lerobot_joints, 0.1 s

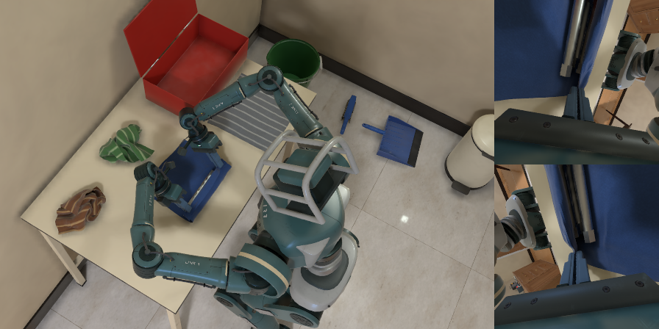R joints 105 26 -119 86 -39 91 -41, 380 -113 45, -64 9 -76, 77 1 -64, 2. L joints 93 27 -100 84 -51 98 -31, 383 88 45, -62 -11 -77, -78 0 63, 2. Torso joints 263. Base. Camera -59 686 1758, 18 -44 -88, -86 -50 7
{"right_j1.pos": 105.3, "right_j2.pos": 25.6, "right_j3.pos": -119.3, "right_j4.pos": 85.7, "right_j5.pos": -38.8, "right_j6.pos": 91.3, "right_j7.pos": -41.4, "right_grip.pos": 2, "left_j1.pos": 92.8, "left_j2.pos": 26.6, "left_j3.pos": -100.0, "left_j4.pos": 84.4, "left_j5.pos": -50.5, "left_j6.pos": 97.5, "left_j7.pos": -30.6, "left_grip.pos": 2, "t1.pos": 262.6, "forward.pos": 0.0, "left.pos": 0.0, "turn_left.pos": 0.0}

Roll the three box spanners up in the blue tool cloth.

{"right_j1.pos": 102.2, "right_j2.pos": 23.1, "right_j3.pos": -119.3, "right_j4.pos": 79.3, "right_j5.pos": -37.2, "right_j6.pos": 95.3, "right_j7.pos": -43.6, "right_grip.pos": 0, "left_j1.pos": 90.8, "left_j2.pos": 24.1, "left_j3.pos": -100.2, "left_j4.pos": 78.2, "left_j5.pos": -48.8, "left_j6.pos": 100.8, "left_j7.pos": -33.3, "left_grip.pos": 1, "t1.pos": 262.6, "forward.pos": -0.2, "left.pos": 0.0, "turn_left.pos": 0.0}
